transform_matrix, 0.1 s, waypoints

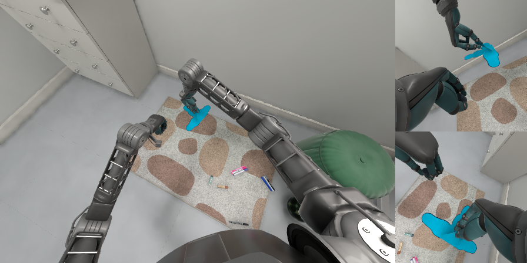R 552 -91 570, -45 -35 -82, 63 53 -57, 0, tips 15 38 125, 24 47 125, 6 49 126, -10 41 59. L 503 91 545, 3 -1 -100, -87 50 -3, 12, tips 14 -32 124, 23 -59 125, 6 -61 125, -10 -43 56. Base. Head -15 69. Camera 214 -14 1159, 35 -9 -93, -26 -97 0
right matrix: -0.636 0.627 -0.450 0.552 0.772 0.529 -0.353 -0.091 0.017 -0.572 -0.820 0.570; gripper: 0.000; thumb: 0.015 0.038 0.125; index: 0.024 0.047 0.125; middle: 0.006 0.049 0.126; ring: -0.010 0.041 0.059
left matrix: -0.497 -0.867 0.029 0.503 -0.868 0.497 -0.011 0.091 -0.005 -0.031 -1.000 0.545; gripper: 0.012; thumb: 0.014 -0.032 0.124; index: 0.023 -0.059 0.125; middle: 0.006 -0.061 0.125; ring: -0.010 -0.043 0.056
base: 0.000 0.000 0.000
head: -0.263 1.200

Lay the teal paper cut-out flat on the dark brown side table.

right matrix: -0.636 0.626 -0.451 0.551 0.772 0.528 -0.354 -0.091 0.016 -0.574 -0.819 0.569; thumb: 0.016 0.048 0.123; index: 0.023 0.044 0.124; middle: 0.006 0.045 0.123
left matrix: -0.497 -0.867 0.029 0.503 -0.868 0.497 -0.013 0.091 -0.003 -0.032 -0.999 0.545; gripper: 0.000; thumb: 0.014 -0.041 0.122; index: 0.023 -0.055 0.124; middle: 0.007 -0.055 0.123; ring: -0.010 -0.042 0.056
base: -0.002 0.001 -0.048
head: -0.273 1.200
